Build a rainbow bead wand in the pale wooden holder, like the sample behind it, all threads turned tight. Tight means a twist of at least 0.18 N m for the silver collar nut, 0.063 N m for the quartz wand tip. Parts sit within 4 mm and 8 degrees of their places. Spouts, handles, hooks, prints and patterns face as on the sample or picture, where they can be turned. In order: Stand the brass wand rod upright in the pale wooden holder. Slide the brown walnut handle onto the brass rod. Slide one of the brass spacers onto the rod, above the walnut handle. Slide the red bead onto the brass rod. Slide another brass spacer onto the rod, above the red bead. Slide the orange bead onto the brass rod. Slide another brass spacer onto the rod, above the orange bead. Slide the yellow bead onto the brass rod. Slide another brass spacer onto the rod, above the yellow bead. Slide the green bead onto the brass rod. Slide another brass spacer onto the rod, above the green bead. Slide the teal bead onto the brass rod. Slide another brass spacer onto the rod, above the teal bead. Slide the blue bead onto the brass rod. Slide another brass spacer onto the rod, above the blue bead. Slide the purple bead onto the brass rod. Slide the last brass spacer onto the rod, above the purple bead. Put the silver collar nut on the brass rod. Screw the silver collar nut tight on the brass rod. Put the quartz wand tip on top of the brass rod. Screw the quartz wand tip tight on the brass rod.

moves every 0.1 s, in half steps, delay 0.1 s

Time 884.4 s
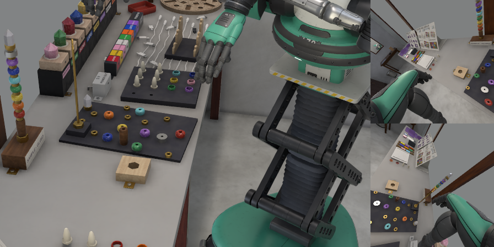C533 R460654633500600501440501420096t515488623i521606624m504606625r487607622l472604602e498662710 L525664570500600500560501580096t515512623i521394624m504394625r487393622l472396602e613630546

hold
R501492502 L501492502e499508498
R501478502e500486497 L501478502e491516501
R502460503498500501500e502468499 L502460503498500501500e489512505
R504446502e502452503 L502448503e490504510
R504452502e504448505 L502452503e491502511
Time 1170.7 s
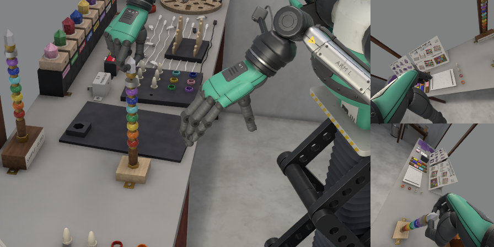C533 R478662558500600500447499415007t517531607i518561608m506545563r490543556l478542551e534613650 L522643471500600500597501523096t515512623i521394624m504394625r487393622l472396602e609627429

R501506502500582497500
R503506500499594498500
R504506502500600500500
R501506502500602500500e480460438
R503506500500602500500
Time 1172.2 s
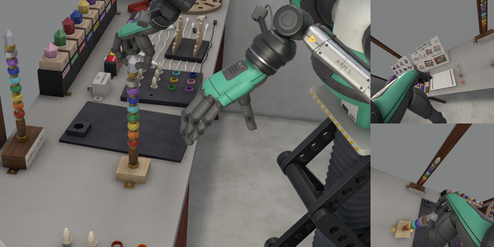C533 R479662559500600499414500551007t517531607i518560608m506545563r490543556l478542551e529598626 L522642472500600499597501523096t515512623i521394624m504394625r487393622l472396602e609627429

R499500498502494499500t500503498i501495498
R500500503500494500500t500499500i500501500
R501500502500492500500
R500500500500480500500t500498500i500502500
R499500498500464500500t500497500i500502500
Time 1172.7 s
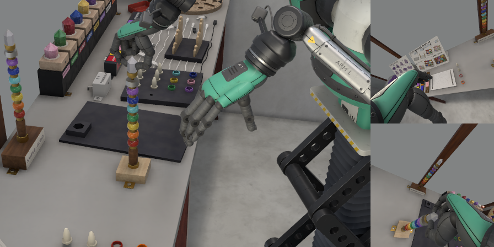C533 R478662559500600500411500545009t517530607i518562609m506545563r490543556l478542551e529598627 L522642471500600500597501523096t515512623i521394624m504394625r487393622l472396602e609627429

R498500501500434500500t499495501i499504500
R498500501500408500500t500495500i499507499m500499505r500498504l500499504e525518578
R500498503500394500500t500498499i499505499m500499506r500499503l500499503
R498498501500392500500m500500506r500498506l501498506
R497498500498396501500m500500506r500499504l500499503
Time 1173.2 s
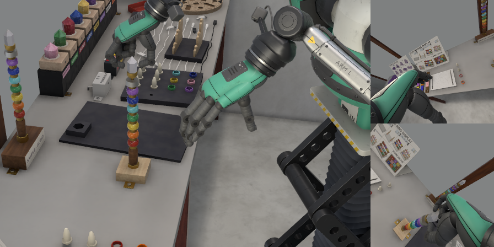C533 R478662558501600501403501476017t517524607i517569608m506544568r490542559l478541554e533602641 L522642471500600500597501523096t515512623i521394624m504394625r487393622l472396602e609627429

R496500498498400501500m500500505r500500504l500500503e513534538
R496498498498404501500m500499504r500500502l500500502
R498498497500406500500r500500502
R499500498499404498500r500500502
R500500497499400498500r500500502l501500501
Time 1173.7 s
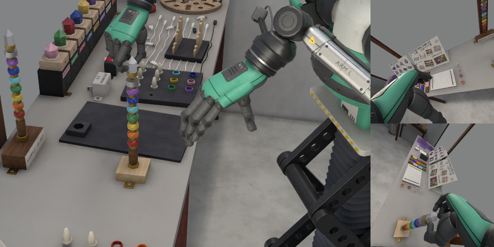C533 R478662558500600501456501410017t517525607i517569608m506543574r490541564l478539558e534611650 L522642471500600500597501523096t515512623i521394624m504394625r487393622l472396602e609627429

R500500497500396500500r500499501
R500500497500392500500r500499501
R502500496500390500500
R502500496500390500500e460508395
R503500498500390500500
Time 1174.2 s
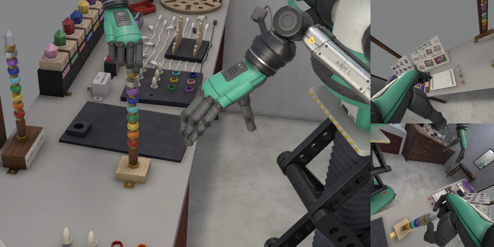C533 R478662557500600500546500411017t517525607i517569608m506543574r490540566l479539559e525621635 L522643471500600499597501523096t515512623i521394624m504394625r487393622l472396602e609627429

R503500498501390502500
R503500498503406500500
R503498498503446500500
hold
hold
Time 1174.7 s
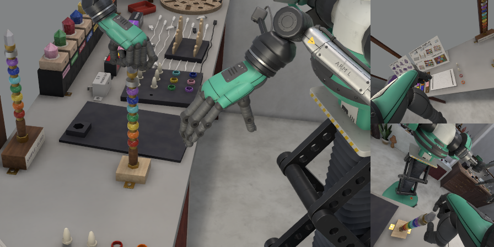C533 R479662556501600499593499465017t517525607i517569608m506543574r490540566l479539559e520621609 L522643471500600500597501523096t515512623i521394624m504394625r487393622l472396602e609627429

hold
hold
R500500500
R500500500
R498500501
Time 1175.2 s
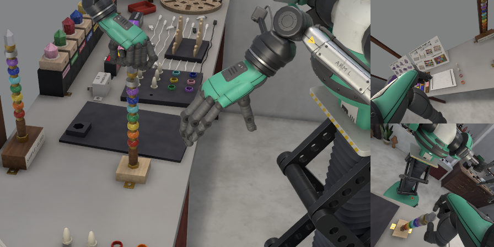C533 R479662557500600500593500464017t517525607i517569608m506543574r490540566l479539559e520621609 L522643471500600500597501523096t515512623i521394624m504394625r487393622l472396602e609627429

hold
hold
hold
R498502501500510500500t500502500i500498500e500494510
R497502502500518500500t501505500i501495500
R496500505500516500500
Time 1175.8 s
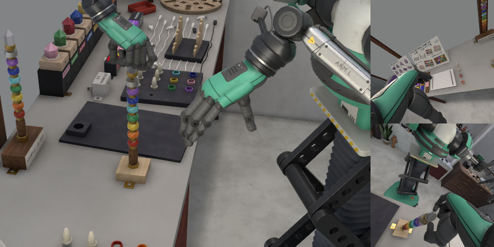C533 R478662557500600500593500462016t517525607i517569608m506543574r490540566l479539559e520621609 L522643471500600500597501523096t515512623i521394624m504394625r487393622l472396602e609627429

Ri501495500
Rt500502500i500495500
R502500499500502500500i500495500
R500500500500516500500t500502500i499500500
R498500501500534500500t500501498i500498498r500500499
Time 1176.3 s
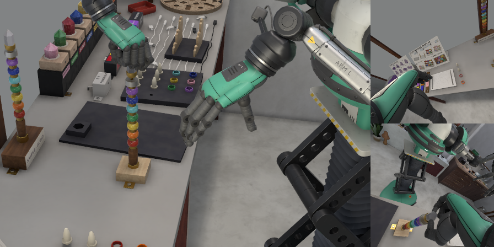C533 R478662557500600500590500455008t517530607i518562608m507543574r490540566l479539559e521620612 L522643471500600500597501523096t515512623i521394624m504394625r487393622l472396602e609627429

R498500504500568500500t500505497i501494497m500500497r500500497l500500498
R500500503500592500500t501507496i502491495e522498608
R500498503497582500500i502492496m500500497r500500497l501500497
R501498502497556500500t501508497i502490496m500500497r500500497
R500498500498542501500m500500497r500500497l501501498
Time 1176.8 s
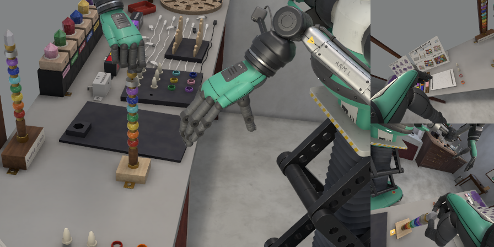C533 R478662558500600501552500415006t518531606i518561607m507543571r490540563l479540557e523621630 L522643471500600500597500523096t515512623i521394624m504394625r487393622l472396602e609627429

R499498498500538500500m500500497r500500497l500500498
R500498500500538500500m500500497r500500497l500500498
R501498502500542500500e520488537
R501498504500568500500m500500497r500501498l500501498
R500498503500594500500
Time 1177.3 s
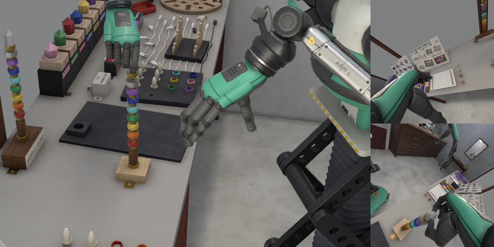C533 R477662557501600500517500402006t518531606i519561608m507543566r490540559l479540554e527620640 L522643471500600500597500523096t515512623i521394624m504394625r487393622l472396602e609627429

R501498502498604501500e539462550
R503498500498600501500m500501498r499501498l500501499
R503498500498596501500
R502498499500596500500
R502498499500598500500m500501500r500502499l500500499
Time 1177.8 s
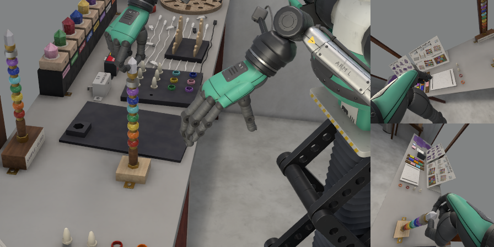C533 R478662558500600500437500422006t518531606i519561608m507544563r490541556l478542552e535611650 L522643471500600500597501523096t515512623i521394624m504394625r487393622l472396602e609628429

R503500500500606500500e485456452
R503500500500612500500
R502500499500616500500e471460417
R502500499502616499500
R503500498502618499500e471478392
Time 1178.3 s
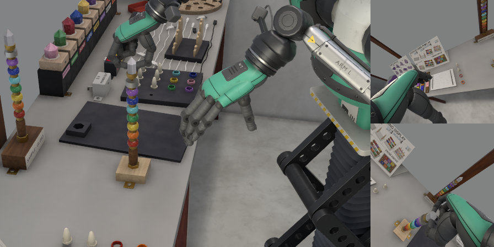C533 R478662558500600499400500504007t518531607i519561608m507545563r490543556l478542551e532601638 L522642471500600499597501523096t515512623i521394624m504394625r487393622l472396602e609627429

R503500498502616499500
R505500496502616499500
R506500498500616497500e486502393
R506502498500616497500e498492392
R505500496500604497500e501502410
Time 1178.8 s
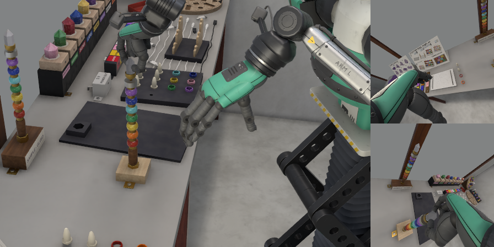C533 R479662558499600500452500588007t518531607i519561608m507545563r490543556l478542551e526599612 L522643471500600499597501523096t515512623i521394624m504394625r487393622l472396602e609627429

R504500495500562497500
hold
hold
hold
hold
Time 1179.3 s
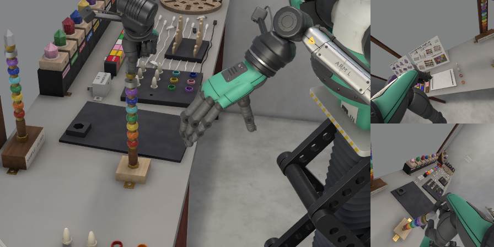C533 R479662558500600501498499600007t518531607i519561608m507545563r490543556l478542551e527600600 L522643471500600500597501523096t515512623i521394624m504394625r487393622l472396602e609627429

hold
R499500498500498500500t500507497i501491495
R500500500500494500500t500503499i500496498
R500500500500492500500t500499500i501500500
R501500502500492500500i501501500
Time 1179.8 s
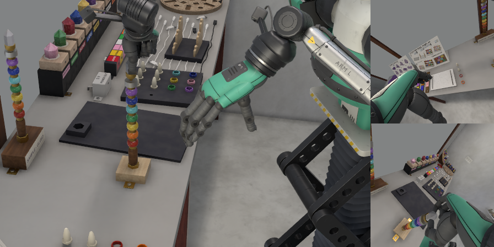C533 R479662558500600501496499600007t518531607i518561608m507545563r490543556l478542551e527599601 L522643471500600500597501523096t515512623i521394624m504394625r487393622l472396602e609627429

R500500500500482500500t500498500i500502500
R500500500500464500500t500497500i500502500
R498498501500436500500t500495501i500504500e510474545
R498498504500410500500t499495500i499506500m500499505r500498504l500499504
R500498503500398500500t499497499m500500506l500499503e517472581
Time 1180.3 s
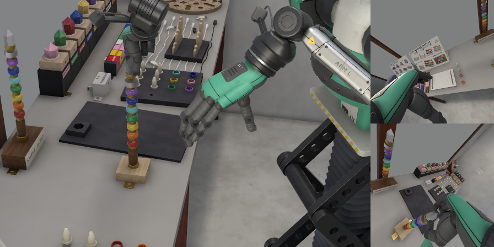C533 R479662558500600501469500595013t518527607i519565608m507545563r490543556l478542551e527597606 L522643471500600500597500523096t515512623i521394624m504394625r487393622l472396602e609627429

R500498503500394500500t499499499i499502499m500500506r500498507l501498505
R498498501500394500500m500499506r500500504l500500503e522492595
R498500501500394500500r500500504l500501503
R498500501500396500500m500499504l500500502
R497498502500396500500r500500502e525526591
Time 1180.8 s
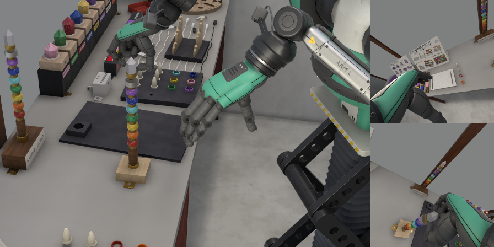C533 R479662558500600501405500531017t517524606i517569607m507543572r490541563l478540557e532594628 L522643471500600500597500523096t515512623i521394624m504394625r487393622l472396602e609627429

R497498502500396500500r500500502
R497498500500396500500l501500501
R497500500499400498500r500499501
R496502501499406498500
R494500499497408500500l500499501
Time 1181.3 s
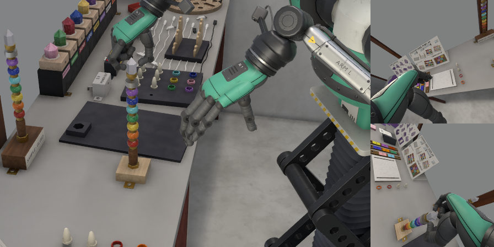C533 R478662558500600501418501443017t517524606i517569607m507543574r490541566l479540559e536603647 L522642471499600500597501523096t515512623i521394624m504394625r487393622l472396602e609627429

R496500498499408498500e478568501
R497500500500406500500
R498504501500400500500
R500502497500396500500
R502500496500394500500
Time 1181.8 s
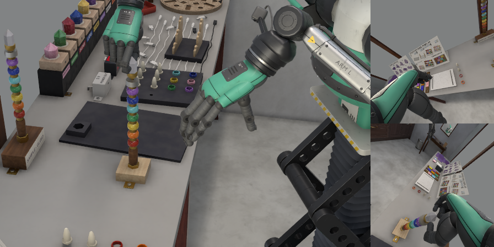C533 R478662558500600501498501400017t517524606i517569607m507543574r490540566l478539559e529619643 L522643471500600499597501523096t515512623i521394624m504394625r487393622l472396602e609627429

R502500496500392500500
R502500499500392500500e460504391
R503500498502394499500
R502500499503394500500e480488371
R503498498503412500500
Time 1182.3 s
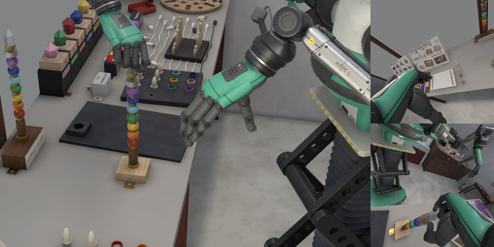C533 R478662557501600499574499432017t517524606i517569607m507543574r490540566l478539559e521621622 L522643471500600499597500523096t515512623i521394624m504394625r487393622l472396602e609628429

R503496500503452500500
hold
R500500503502498503500
hold
R498500501
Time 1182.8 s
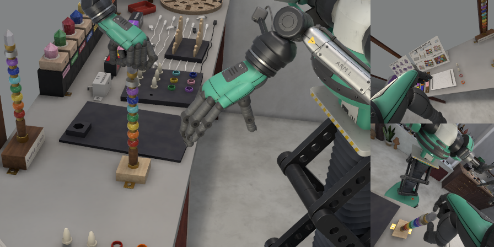C533 R478662557500600500594500467017t517524606i517569607m507543574r490540566l478539559e521620608 L522643471500600500597501523096t515512623i521394624m504394625r487393622l472396602e609627429

R498498501500506500500t500505500i500495500
R498500501500514500500
R500502503500516500500i500495500
R500500503500510500500i500495500
R501500502500504500500t500502500i500495500
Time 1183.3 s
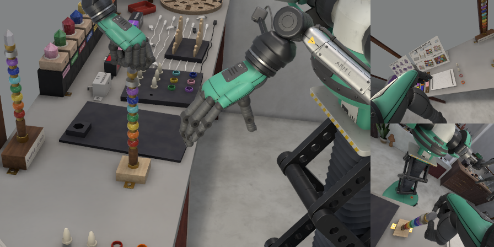C533 R478662557500600500591500459009t517529606i518564608m507543574r490540566l478539559e521620611 L522643471500600500597501523096t515512623i521394624m504394625r487393622l472396602e609627429

Ri501495500
R500500500500508500500t500500499i500499499
R498498501500522500500t501503498i501496497m500500498r500501498l501500499
R498500501500548500500t501507497i501493496m500500497r500500497l501500497
R497500502500580500500t501508497i501492496m500500497r500500497e518496596
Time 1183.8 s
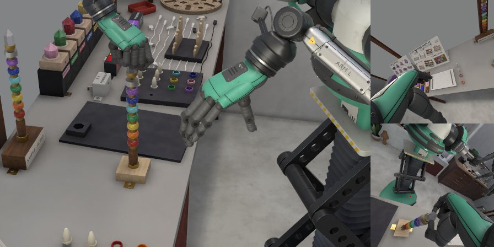C533 R478662557500600501586500449007t518530606i518561607m507543573r490540565l479539559e521621616 L522643471500600500597501523096t515512623i521394624m504394625r487393622l472396602e609627429

R498498504498604501500t501509497i502490496m500500497r500500497l501500497
R498498504498616501500m500500497r500500497e541486624
R500498503497618500500t500508496m500500497r500500497l501501498
R500500503497616500500m500500497r500500497l500500498
R501500502498612501500e544466567
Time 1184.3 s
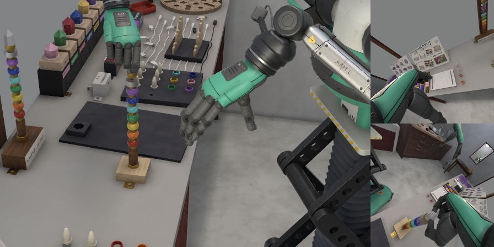C533 R477662558501600501509501400006t518531607i518561608m507543568r490540560l479539555e529617644 L522642471500600500597501523096t515512623i521394624m504394625r487393622l472396602e609627429

R503498500498602501500m500500497r500501497l500500498e540448545
R503498500498596501500
R503500500498592501500
R502498499498592501500m500501498r499501499l500501499e511450487
R502500499500596500500e502440466
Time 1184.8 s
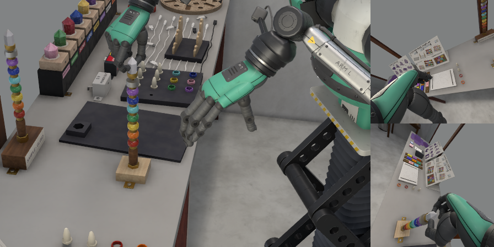C533 R478662558500600500429500430006t518531606i518561608m507543565r490541557l479540552e536605649 L522643471500600500597501523096t515512623i521394624m504394625r487393622l472396602e609627429

R503500500500604500500
R503500500500610500500m500501499r500501499l500501499e482452429
R502500499500614500500
R502500499502616499500e475464395
R503500498502616499500
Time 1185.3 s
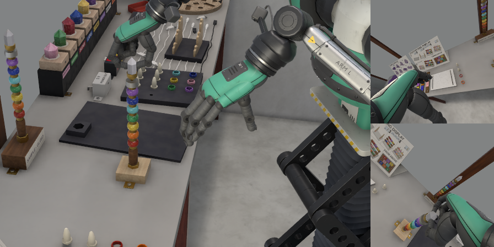C533 R478662558500600499401500516007t518531607i518561608m507545563r490542556l478541551e532593631 L522642471500600499597501523096t515512623i521394624m504394625r487393622l472396602e609627429

R503500498502616499500
R505500496502616499500e478508392
R505500496500618497500
R505500496500618497500
R504500495500600497500
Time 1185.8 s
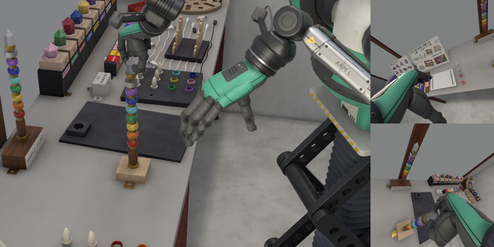C533 R479662558499600499464500593007t518531607i518561608m507545563r490542556l478541551e527596606 L522643471500600499597501523096t515512623i521394624m504394625r487393622l472396602e609627429

R502500496500556497500e495520459
R503500498
hold
hold
hold
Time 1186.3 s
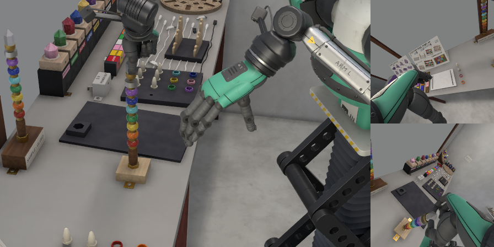C533 R479662558500600500498500600007t518531607i518561608m507545563r490542556l478541551e527599600 L522642471500600500597501523096t515512623i521394624m504394625r487393622l472396602e609627429

R500500500500498500500t500507497i501491495r500501500
R500500500500494500500t500503498i500496498
R500500500500492500500t500499500i501500500r500499500
R500500500500492500500i501501500r500499500
R498500501500482500500t500498500i500502500
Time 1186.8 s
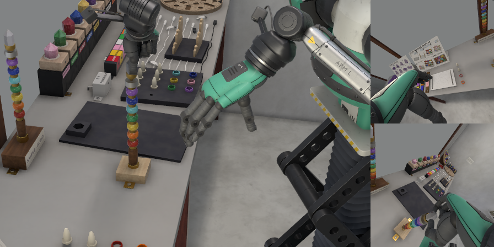C533 R479662558500600500493500600008t518530607i519562609m507545563r490542556l478541551e527598601 L522643471500600500597501523096t515512623i521394624m504394625r487393622l472396602e609627429

R498500501500464500500t500497501i500502500
R500500503500436500500t499495501i499505500m500500501
R500498503500410500500t499495500i499506499m500499505r500498503l501498502e514470564
R500498503500396500500m500498507r500499506l500498505
R500498503500394500500t500499499m500498508r500499505l500499504
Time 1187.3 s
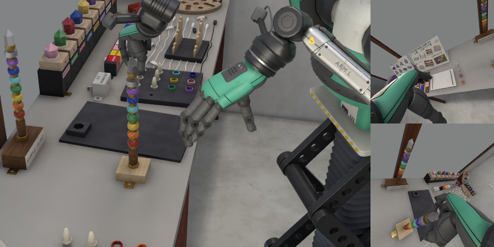C533 R479662558500600500444500583017t517525607i518568608m507544566r490540558l479540552e528595609 L522643471500600500597500523096t515512623i521394624m504394625r487393622l472396602e609627429

R498498501500396500500m500500506l500500503e521492593
R497498502500396500500m499501504r500500502l500501503
R498500501500394500500m499501503r500500502
R498500501500394500500i500499500r500500502l501500502e524528594
R498500501500396500500m500500501r500500502
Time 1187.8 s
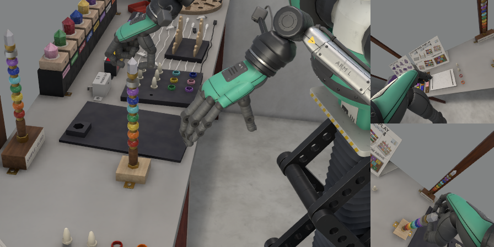C533 R478662558501600501400501503017t517524606i517570608m506544574r490540563l478540558e533595633 L522643471500600500597501523096t515512623i521394624m504394625r487393622l472396602e609627429

R496498501500396500500r500500502l500500501
R496500501499400498500r500500502l500499501e511546552
R496500501497406500500
R496500498497410500500
R496502498500410500500e481568504
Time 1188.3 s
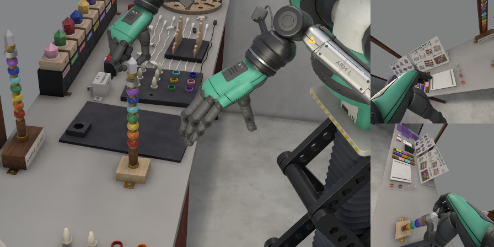C533 R478662558500600501441500419017t517524606i517569608m506544574r490540566l478539559e536607649 L522643471500600500597501523096t515512623i521394624m504394625r487393622l472396602e609627429

R497502500500406500500
R498504501500400497500
R499498498499394498500
R502500496500392500500
R502500496500394500500
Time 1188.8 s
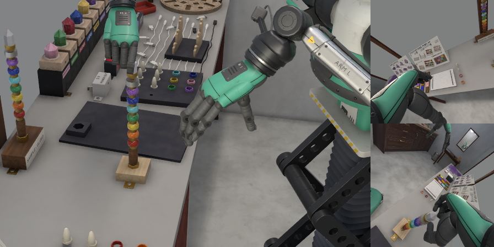C533 R477662558500600500526500403017t517524606i517569608m506544574r490540566l478539559e527620639 L522642471500600499597501523096t515512623i521394624m504394625r487393622l472396602e609628429

R502500496501394502500e465504394
R503502498501394502500
R504498499503392500500e482488374
R504504499503412500500
R502498499503452500500
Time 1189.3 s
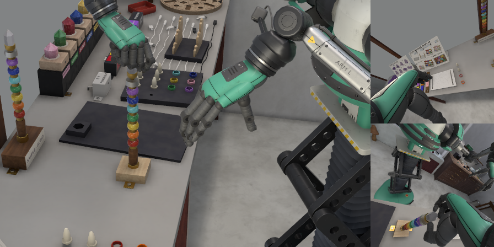C533 R478662557501600499592499460017t517524606i517569608m506544574r490540566l478539559e521620611 L522643471500600500597500523096t515512623i521394624m504394625r487393622l472396602e609627429

R498498501
hold
hold
R500500500501506502500t500505500i500495500
R499502498500508500500
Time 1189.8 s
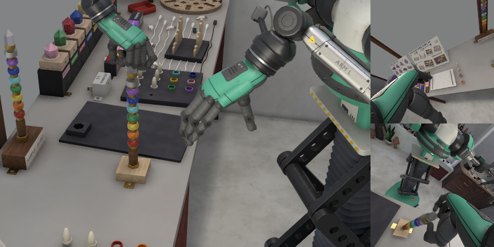C533 R478662557500600500594500466017t517524606i517569608m506544574r490540566l478539559e521620608 L522642471500600499597501523096t515512623i521394624m504394625r487393622l472396602e609627429

R499502498500506500500i500495500
R498500501500504500500i501495500
Rt500502500i500495500
R501498502500504500500t500502500i500497500
R500500500500516500500t500500499i500498499
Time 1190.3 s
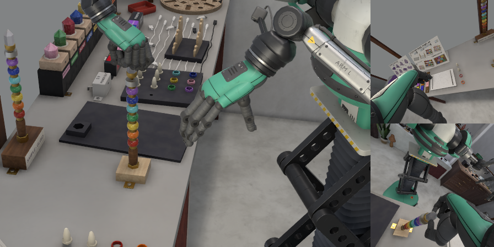C533 R478662557500600500592500461008t517530607i518562608m506544574r490540566l478539559e521620609 L522643471500600500597501523096t515512623i521394624m504394625r487393622l472396602e609627429

R500500500500534500500t501503498i501495497m500500498r500500498l500501499
R498500501500564500500t501507496i501492495m500500497r500500497l501500497e507498577
R498498504500590500500t501508497i501492496m500500497r500500497l501501497
R498498504498604501500t501509497i502490496m500500497r500500497e530490619
R498498504498606501500m500500497r500500497l501500498
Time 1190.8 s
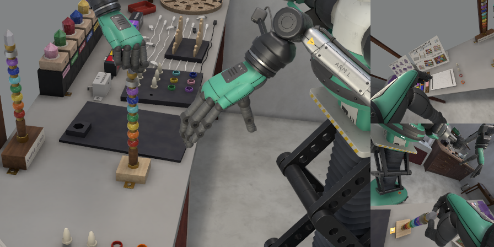C533 R477663557500600501562501421006t518531606i518561607m506544571r490540563l479540556e522620623 L522643471500600500597500523096t515512623i521394624m504394625r487393622l472396602e609628429

R500498503497606500500m500500497r500500497l500500498
R501500502497606500500m500500497r500500497l500500498e544478584 Le502502499
R501498502498602501500
R501498502498598501500m500500497r500501497l500501498
R503498500498596501500
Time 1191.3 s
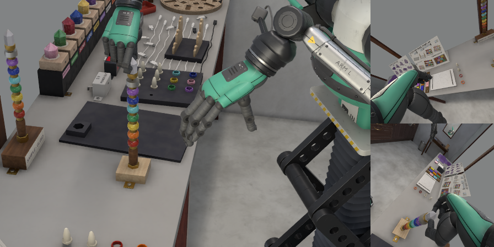C533 R477663558501600501466501406006t518531607i518561608m506544566r491540559l479540553e533613648 L522643471500600500597500523096t515512623i521394624m504394625r487393622l472396602e609627429

R503498500498594501500m500500497l500501498e520452507
R503500500500594500500m500501498r499501499
R503500500500594500500
R502500499500598500500
R500500500500602500500r500502499l500501499e482456439
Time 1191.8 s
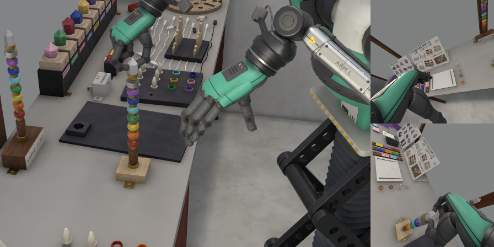C533 R478663558501600499407501463007t518531607i518561608m506545563r490541557l478541551e535603646 L522642471500600500597501523096t515512623i521394624m504394625r487393622l472396602e609627429

R501500502503606500500
R503500500503608500500
R503500498502608499500e474476400
R503500498502606499500
R500500500500486500500
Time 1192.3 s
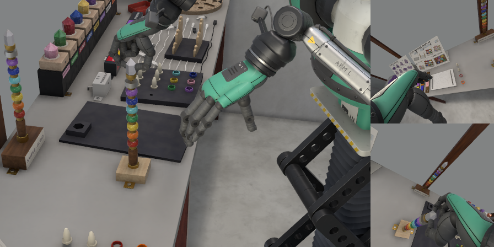C533 R478663558500600499411501545007t518531607i518561608m506545563r490543556l478542551e530596629 L522643471500600499597501523096t515512623i521394624m504394625r487393622l472396602e609627429

R500500500500444500500
hold
hold
hold
hold
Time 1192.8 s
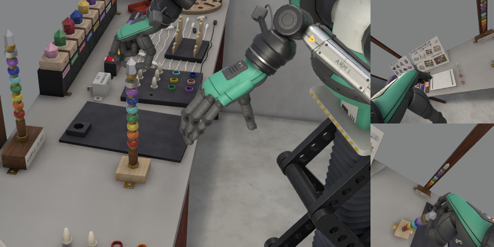C533 R478663559500600499405501531007t518531607i518561608m506545563r490543556l478542551e530597631 L522642472500600499597501523096t515512623i521394624m504394625r487393622l472396602e609627429

hold
hold
hold
hold
hold
